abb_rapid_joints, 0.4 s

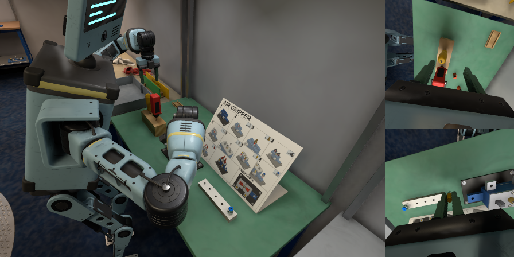R joints 100 62 -76 130 -91 97 -125, 372 -261 989, -1 0 -100, -22 98 0, 12. L joints 122 61 -76 130 111 -105 -6, 346 259 1116, 0 0 -100, 98 21 0, 69. Torso joints 454. Base. Camera 165 -822 1578, 31 75 -58, 93 -36 3
T_ROB_R: MoveAbsJ [99.9,61.9,-76.3,129.8,-90.9,96.5,-125.3], vmax, fine, tool0;
T_ROB_R: g_MoveTo 11.7;
T_ROB_L: MoveAbsJ [122.4,61.3,-76.0,129.6,110.5,-104.6,-6.1], vmax, fine, tool0;
T_ROB_L: g_MoveTo 69.5;
Set_torso [454.0];
Set_base [0.0,0.0,0.0];

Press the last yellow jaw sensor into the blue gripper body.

T_ROB_R: MoveAbsJ [101.3,44.0,-78.9,129.0,-91.6,97.8,-108.4], vmax, fine, tool0;
T_ROB_R: g_MoveTo 0.0;
T_ROB_L: MoveAbsJ [122.5,61.2,-76.0,129.7,110.6,-104.6,-6.0], vmax, fine, tool0;
Set_base [-0.1,-0.2,0.0];
